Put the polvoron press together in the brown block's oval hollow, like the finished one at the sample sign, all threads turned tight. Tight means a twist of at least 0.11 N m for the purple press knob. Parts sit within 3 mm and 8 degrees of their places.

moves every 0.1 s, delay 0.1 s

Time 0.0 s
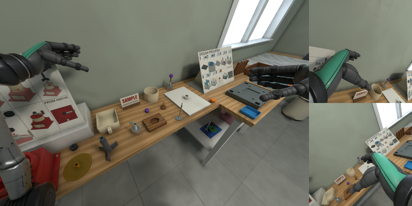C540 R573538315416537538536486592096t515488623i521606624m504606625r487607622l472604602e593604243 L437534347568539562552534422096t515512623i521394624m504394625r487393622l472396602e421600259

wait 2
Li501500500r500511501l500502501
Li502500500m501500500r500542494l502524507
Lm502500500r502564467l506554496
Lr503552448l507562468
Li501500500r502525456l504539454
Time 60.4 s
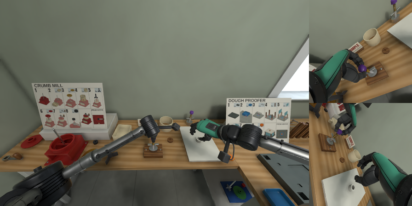C533 R558610342500592538432472568029t515525624i524569625m507569626r491540566l479539559e629557245 L501621346499600501495501400020t516472625i523436625m506437624r490457556l478458551e428591282

L499500499499554499500
L499500499500553499500
L499500500500553499500
L499500500500553499500
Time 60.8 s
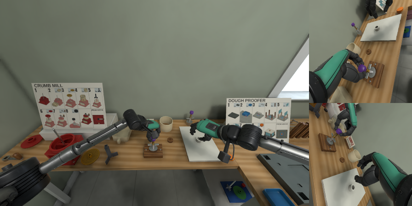C533 R558610342500592538432472568029t515525624i524569625m507569626r491540566l479539559e629557245 L501621345499600500426499433020t515472625i523436625m506437624r490457556l478458551e415585281

L499500500500553499500
L500500500500554499500
L500500500500554499500
L500500500500554500500
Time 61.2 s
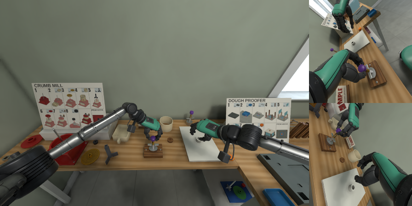C533 R558610342500592538432472568029t515525624i524569625m507569626r491540566l479539559e629557245 L501621345500600501400500503020t515472625i523436626m506437624r490457556l478458551e419580287

L500500500500553500500
L500500500500552500500t499492498i500504498m500502500
L500500500500544501500
L500500500500533501500
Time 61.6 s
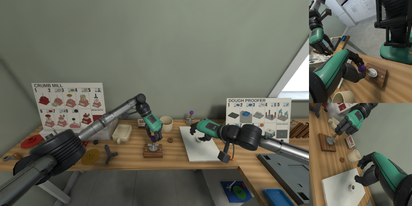C533 R558610342500592538432472568029t515525624i524569625m507569626r491540566l479539559e629557245 L500621345501600500430501571021t515472624i524436625m506437625r490457556l478458551e436573296

L499499500500518501500
hold
hold
hold
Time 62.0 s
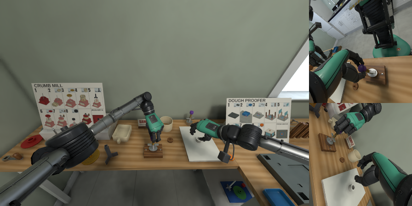C533 R558610342500592538432472568029t515525624i524569625m507569626r491540566l479539559e629557245 L500621345501600500447501585020t514472624i524436625m506436625r490457556l478458551e446568299

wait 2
Lt500496499i499502499m500502499
Lt500499500i499500500m500501500
Lt500501500i500499500m500499500
Lt500502500i500498500m500498500
Lt500502500i501498500m500497500
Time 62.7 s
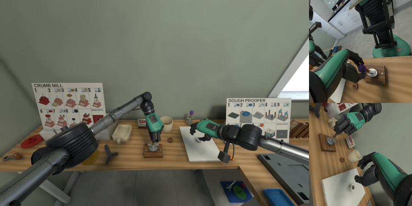C533 R558610342500592538432472568029t515525624i524569625m507569626r491540566l479539559e629557245 L500621345501600500447500585023t515473625i524435625m506436625r490457556l478458551e446568299

Lt500503500i500497500m500496500
Lt500505500i500495500m500493500r500502503l501502502
Lr500503504l500501503
Li500497500r500502506l501502506
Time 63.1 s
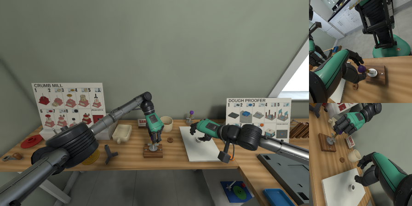C533 R558610342500592538432472568029t515525624i524569625m507569626r491540566l479539559e629557245 L500621345500600500447500585032t514477625i524430625m506430625r490458558l478459552e446568299

Ll500500504
L500500500500494500500t501500500i500499501l500500502
L501500500500483501500r500500502l500500502
L500500500500469501500r500500502e466513492
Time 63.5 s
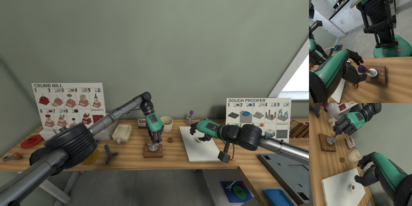C533 R558610342500592538432472568029t515525624i524569625m507569626r491540566l479539559e629557245 L500621345500600500442500581036t515479625i524428625m506427625r490459563l478460556e445569299

L500499500500457500500
L499499499500450499500r500500502l500500501
L499499500500447499500l500500501
L500499500500446499500
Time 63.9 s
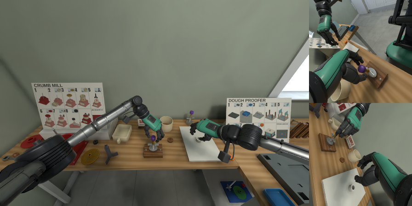C533 R558610342500592538432472568029t515525624i524569625m507569626r491540566l479539559e629557245 L500621345499600500405499531036t515479625i524428626m506427625r490460565l478460558e429575293

L501499500500446499500
L501499500500447499500l501501501
L500499500501447499500
L500499500501447500500
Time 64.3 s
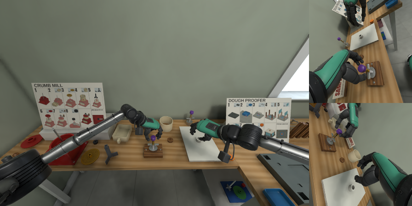C533 R558610342500592538432472568029t515525624i524569625m507569626r491540566l479539559e629557245 L500621345499600499411499455036t515479625i524428626m506427625r490460566l479461559e415580285

L501499500500447500500
L501500500500447500500
L500500500501447501500e527513504
L500499501500447501500
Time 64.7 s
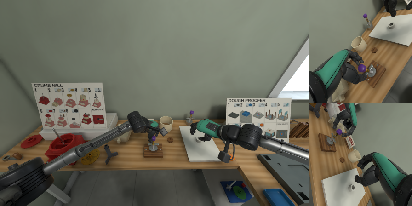C533 R558610342500592538432472568029t515525624i524569625m507569626r491540566l479539559e629557245 L500621345501600499467499406036t515479625i524428626m506427625r490460566l479461560e417586282

L500499501500446501500
L500500500500451501500t500494500i500507500m500505501
L501499499500461502500t500488500i500512500m500511501
L500499499500475502500i500507500m500511500
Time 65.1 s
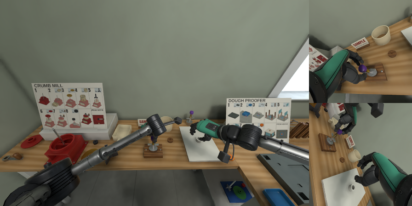C533 R558610342500592538432472568029t515525624i524569625m507569626r491540566l479539559e629557245 L500620345502600500538499408030t515476625i524431626m506430626r490460566l479461560e433591284

L500500500500489501500t500495499i500506499m500506499
Li499504499m500502499
Lt501492497i499506498m500504498r500500498l500499498
L500500499500507501500t501489497i499506498m500504498r500500497l500500497e492497502
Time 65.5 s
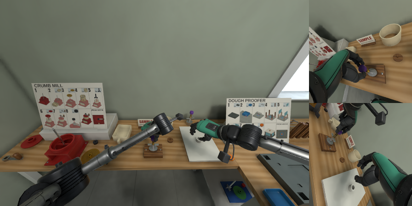C533 R558610342500592538432472568029t515525624i524569625m507569626r491540566l479539559e629557245 L501620345501600500552500415022t515473625i524436626m506435626r490460566l479461560e440591285

L500500500500519501500l501500497
L500500500500532500500t501490498r500500497l501500497
L500500500500543500500r500500497
L500501500500550500500
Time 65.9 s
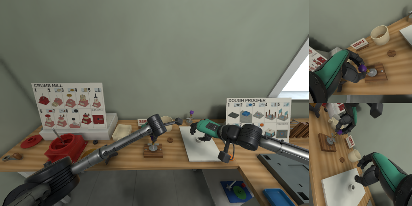C533 R558610342500592538432472568029t515525624i524569625m507569626r491540566l479539559e629557245 L501620345500600500521500402021t515472624i524437626m506436625r490460562l479461556e432590285

L500501500500553500500r500500497l500500498e459485494
L500500499500553499500
L500500499500553499500
L500500500500553499500r499499498l500499498
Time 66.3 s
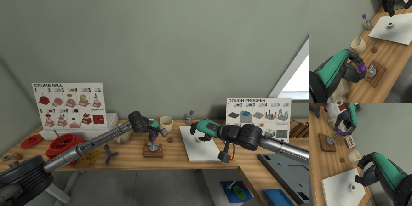C533 R558610342500592538432472568029t515525624i524569625m507569626r491540566l479539559e629557245 L501620345499600500448499415021t515472624i524437625m506436625r491460559l479461554e417585283

L500500501500553499500
L500500501500553499500
L500500500500553499500r500499499l500499499
L500500500499554499500
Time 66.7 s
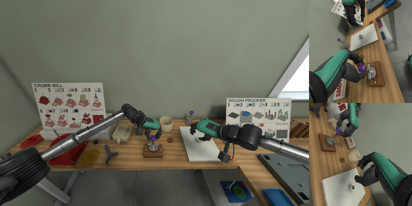C533 R558610342500592538432472568029t515525624i524569625m507569626r491540566l479539559e629557245 L501621345499600500403499475021t515472624i524437625m506436625r490459557l479460552e415579285

L501500500499554500500
L501500500500553500500r500499499l500499499
L501500500500553500500
L501500499499548500500t500495499i499503499m500502499
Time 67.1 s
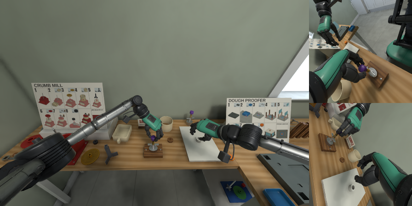C533 R558610342500592538432472568029t515525624i524569625m507569626r491540566l479539559e629557245 L501621346500600501413499550021t515472624i524437625m506436625r490458556l478458551e429574294

L501500499499539500500t499500500i500501500m500501500r500501501l500501501
L500500499500526501500t500501500i500499500m500499500
L500499499500512501500t500502500i500498500m500498500
Lt500502500i500497500m500497500
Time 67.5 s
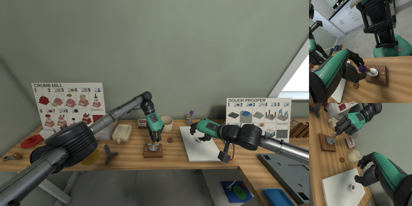C533 R558610342500592538432472568029t515525624i524569625m507569626r491540566l479539559e629557245 L501621345500600500447500585024t515474625i525436626m506435625r490459557l478459552e446568299

Lt500502500i500497500m500496500
Lt500505500i500493500m500494500r500500502l501501502
L500500500m500495500r500499504l501502503
Lt500503500i499496500r500500505l501501505
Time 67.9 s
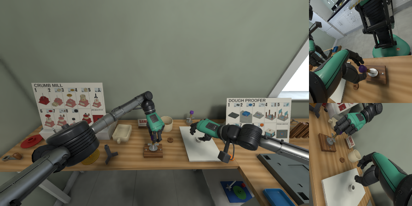C533 R558610342500592538432472568029t515525624i524569625m507569626r491540566l479539559e629557245 L501620345500600500448500585033t515478625i525430626m506430625r490459558l478460553e447567300

Lt499500500
L500500500500496500500t500499500l500500503
L500500500500486500500r500500502
L499500500500473500500l500500502e468511494
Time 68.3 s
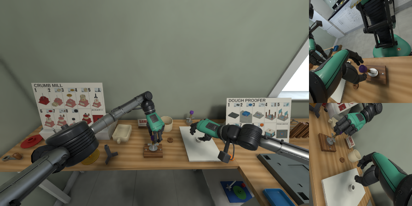C533 R558610342500592538432472568029t515525624i524569625m507569626r491540566l479539559e629557245 L501621345500600500444500583036t515479625i524428626m506428625r490459563l479461557e447567299

L499499500500460500500r500500502
L499499500500451500500r500500502
L499499500500447499500
L499499499500446499500r500501501
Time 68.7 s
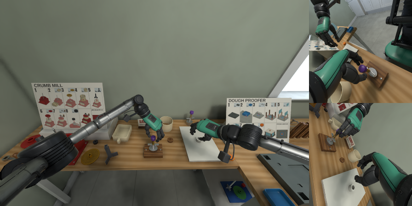C533 R558610342500592538432472568029t515525624i524569625m507569626r491540566l479539559e629557245 L501621346498600500407498536036t515479625i524428626m506428625r490459565l478461559e431573295

L500499499500447499500
L500499500500447499500
L500500500500447499500
L500500499501447499500
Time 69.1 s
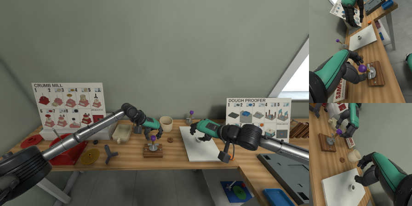C533 R558610342500592538432472568029t515525624i524569625m507569626r491540566l479539559e629557245 L500620346499600499408498460036t515479625i524428626m506428625r490460566l478461559e415578286

L500500499501447500500
L500499500501447500500
L501499501500447500500e524513504
L500500501500446500500
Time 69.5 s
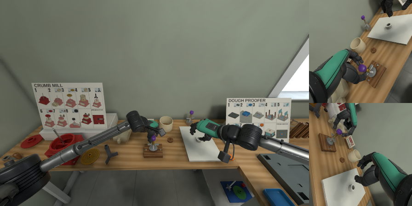C533 R558610342500592538432472568029t515525624i524569625m507569626r491540566l479539559e629557245 L500620345501600499462500408036t515479625i524428626m506428625r490460566l478461559e415583283

L500500500500446501500
L500500499500450502500t500495500i500505500m500504500
L500499499500458502500t500490500i500510500m500510500
L499499499500470501500t500497500i500502500m500501500e529501506
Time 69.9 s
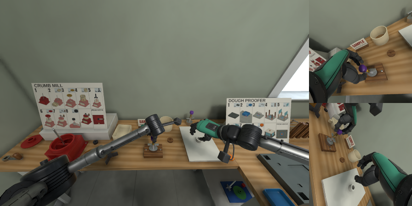C533 R558610342500592538432472568029t515525624i524569625m507569626r491540566l479539559e629557245 L500620346501600500534500406031t515476625i524430626m506430625r490460566l478461559e430589285

L499500499500485501500t500493498i500504499m500504499r500500498l501500499
Lt501491497i499504498m500503498r500500497l501500497
L500500500t501490498i499506499
L500500500499504501500t501492499r500500497
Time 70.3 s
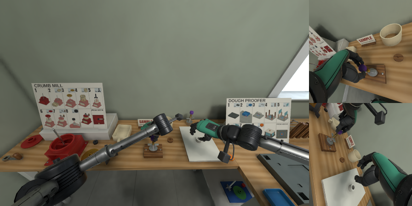C533 R558610342500592538432472568029t515525624i524569625m507569626r491540566l479539559e629557245 L500620345501600501552500415022t515471624i524434625m506434625r490460564l479460557e438589287

L500500500499515501500r500500497l500500498
L500501500500527500500t500495499i500504499m500502500l500500498
L500501500500540500500r500500497l500500498
L500501500500549500500t500494498r500499498l500499498e457489493
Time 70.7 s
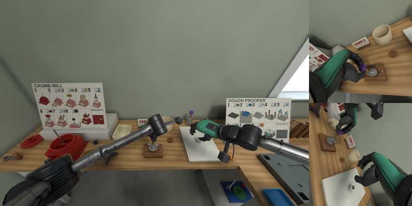C533 R558610342500592538432472568029t515525624i524569625m507569626r491540566l479539559e629557245 L500621346500600500527500404022t515471624i524434626m506434625r491460561l479460555e432589286

L500501500500553500500t500492498i499505499m500503499
L500501500500553499500r499499498l500499498
L500501500500553499500
L500501500500553499500r500499498l500499498
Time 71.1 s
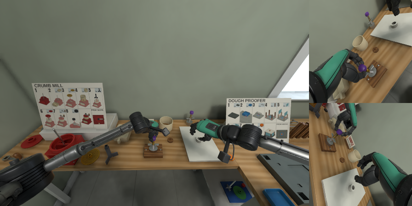C533 R558610342500592538432472568029t515525624i524569625m507569626r491540566l479539559e629557245 L501621346499600499453499412022t515471624i524434626m506435625r490459558l479459553e417584283

L500501500500553499500
L500500501500553499500
L500500501499553499500r499499499
L501500500499553499500
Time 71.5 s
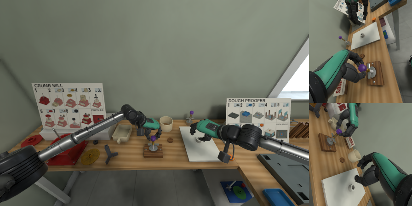C533 R558610342500592538432472568029t515525624i524569625m507569626r491540566l479539559e629557245 L500621346498600500405499469021t515471624i524434626m506435625r490458557l478458551e413578285

L501500500500554499500
L501500499500554499500
L501500499499553500500
L501500499499550500500t500495499i500503499m500502500
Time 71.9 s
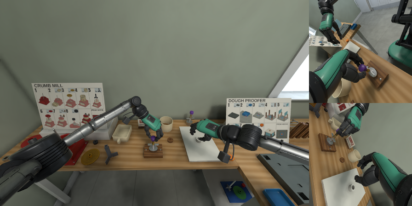C533 R558610342500592538432472568029t515525624i524569625m507569626r491540566l479539559e629557245 L500621346500600501411500545022t515471624i524434626m506435625r490458556l478458551e427574294

L501500499500542501500t500499500i500501500m500501500
L501500499500530501500t500501500i500499500m500499500
L500500499500516501500t500501500i500498500m500498500
Lt500502500i500498500m500497500
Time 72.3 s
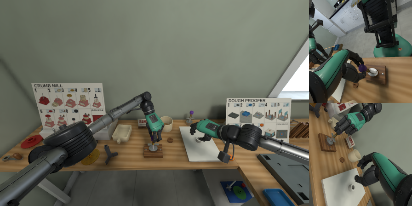C533 R558610342500592538432472568029t515525624i524569625m507569626r491540566l479539559e629557245 L501621346500600500446500584024t515473624i524433626m506434625r490458556l478458551e445567299

Lt500502500i500497500m500497500
Lt500505500i500495500m500495500r500501502l500501501
Lr501503503l501503503
Lr500501506l501502505
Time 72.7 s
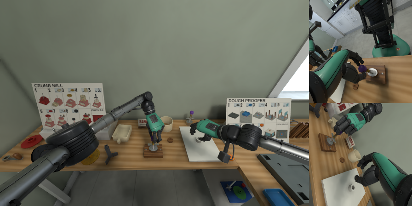C533 R558610342500592538432472568029t515525624i524569625m507569626r491540566l479539559e629557245 L501621345500600500447500585032t515476624i524429626m506430625r490459557l478459552e447567300

L500500500500498500500r500501504l500501503
L500499500500489500500t500501500r500500503l500500502
L499499500499477500500r500500502l500500502e472508496
L499500500500463500500r500500502
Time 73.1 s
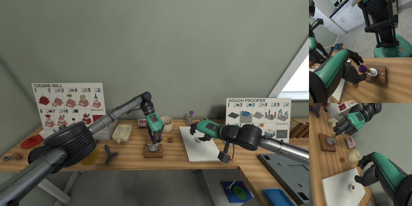C533 R558610342500592538432472568029t515525624i524569625m507569626r491540566l479539559e629557245 L501621345499600500438500579035t515478624i524427626m506428625r490460562l478461556e445568299

L499500500500453499500r500500502
L499498500500448499500r500500502l501500502
L500498499500446499500r500500502
L500499499500446499500r500500502
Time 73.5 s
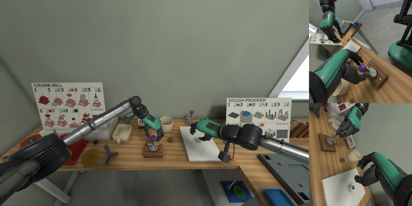C533 R558609342500592538432472568029t515525624i524569625m507569626r491540566l479539559e629556245 L501620346499600500403499523036t515478624i524427626m506428625r490460564l479461558e427574293

L500499500500447499500l500500501e467503481
L501499500500448499500
L501500499501449499500
L501500499501449499500
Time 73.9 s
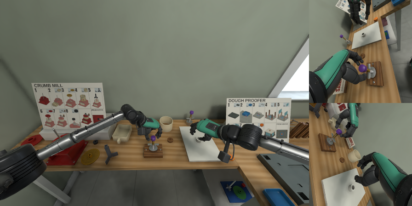C533 R558610342500592538432472568029t515525624i524569625m507569626r491540566l479539559e629557245 L501620346499600499414499448036t515478624i524427626m506428625r490460566l479461559e413576286

L500500500500448500500
L500499500500447500500
L500499500501446500500
L500499500501446501500
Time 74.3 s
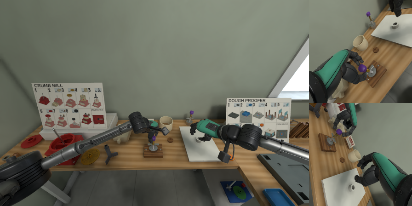C533 R558610342500592538432472568029t515525624i524569625m507569626r491540566l479539559e629557245 L500620345501600499473499404036t515478624i524427626m506428625r490460566l479461559e415582284

L500499500500447501500t500498500i500503500m500501500
L500500500500454501500t500493500i500508500m500507500e543507509
L500500500500464502500t500491500i500510500m500509500
L500499499500479502500t500495499i500503499m500502499r500500499
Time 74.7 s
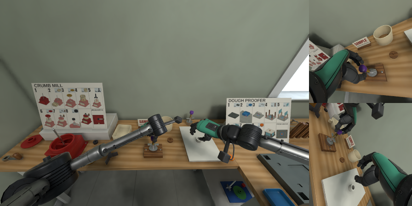C533 R558610342500592538432472568029t515525624i524569625m507569626r491540566l479539559e629557245 L500620346502600501542500409028t515475624i524432626m506432625r490460566l479461559e431587287

L500500499t501491498i499504499m500503499r500500497l500500497
Ll501500497
L500500500499502500500i499505499r500500497
L500500500499511500500i499506498m500503499r500500497l501499498
